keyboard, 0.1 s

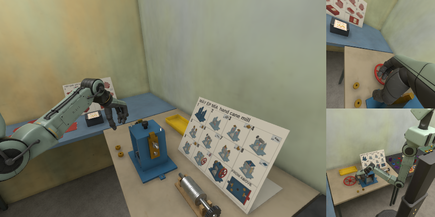R -271 375 757, 0 100 1, 31 -1 95, 44, tips 19 24 149, 30 87 149, 8 88 150, -13 49 80. Base. Camera 553, -4 38 92, 99 10 0

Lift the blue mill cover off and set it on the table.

> d18 r12 s11
